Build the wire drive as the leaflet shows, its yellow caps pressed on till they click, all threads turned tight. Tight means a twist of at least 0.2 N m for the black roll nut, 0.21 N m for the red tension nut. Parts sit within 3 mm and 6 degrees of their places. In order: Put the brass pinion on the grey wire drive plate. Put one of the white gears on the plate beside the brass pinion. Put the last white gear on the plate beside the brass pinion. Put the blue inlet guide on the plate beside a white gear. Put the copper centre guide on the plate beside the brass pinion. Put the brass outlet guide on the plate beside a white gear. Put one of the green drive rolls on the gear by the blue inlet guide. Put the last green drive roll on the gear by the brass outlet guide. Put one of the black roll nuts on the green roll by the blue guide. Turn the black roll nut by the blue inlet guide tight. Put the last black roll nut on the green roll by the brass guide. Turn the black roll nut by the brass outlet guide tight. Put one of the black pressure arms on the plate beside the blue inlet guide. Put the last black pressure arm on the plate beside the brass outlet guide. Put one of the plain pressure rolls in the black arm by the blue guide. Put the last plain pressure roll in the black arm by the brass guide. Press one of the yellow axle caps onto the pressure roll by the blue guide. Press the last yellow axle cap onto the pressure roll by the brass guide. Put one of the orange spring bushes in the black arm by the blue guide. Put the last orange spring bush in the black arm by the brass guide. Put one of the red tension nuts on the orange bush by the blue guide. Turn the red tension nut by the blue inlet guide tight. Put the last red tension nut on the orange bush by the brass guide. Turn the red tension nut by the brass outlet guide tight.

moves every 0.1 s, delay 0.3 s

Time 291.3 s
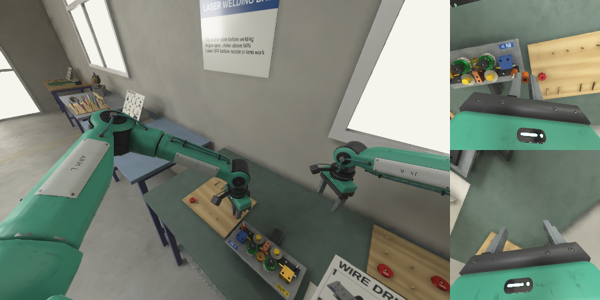C534 R598627353501600500490500599078e639546273 L512641347500600500454500589017e427549346

L538496465e546500497
L538496465e543504496
L539496465e545503493
L538497466
L536497468
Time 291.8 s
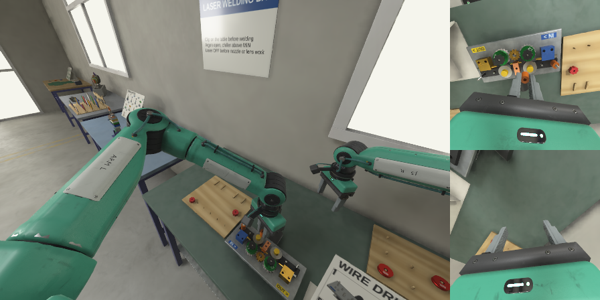C534 R598627353501600500490500599078e639546273 L534639327500600500454500589017e450548346

L528502474
L519508482
L509511490
L501510497
L498505499
